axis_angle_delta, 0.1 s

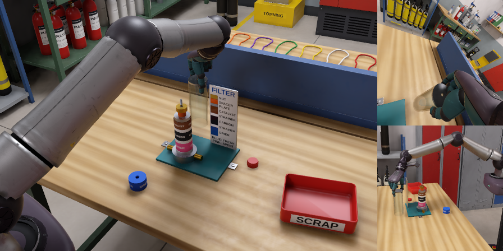R 746 183 157, 0 0 -100, 49 87 0, 35, tips 15 12 124, 15 79 125, 6 45 63, -10 42 56, -22 41 51. Base. Camera -23 -532 762, 58 57 -59, 68 -73 -5

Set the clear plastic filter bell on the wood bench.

position: 0.1 0.1 -1.4; rotation: -0.01 -0.93 -0.37 0.3; gripper: 2.0; thumb: 0.0 1.6 -0.2; index: 0.1 -1.5 -0.2; middle: 0.0 0.0 0.0; ring: 0.0 0.0 0.0; little: 0.1 -0.1 0.1
